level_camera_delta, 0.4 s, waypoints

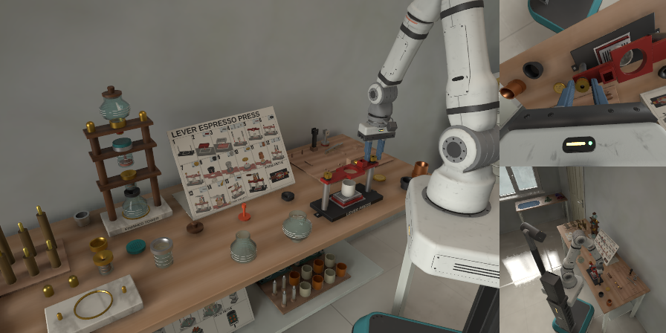R 408 570 1116, 0 100 0, -97 0 -23, 32. Base. Camera 717, -1 47 88, 100 2 0

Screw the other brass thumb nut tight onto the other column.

R500500500500500500485
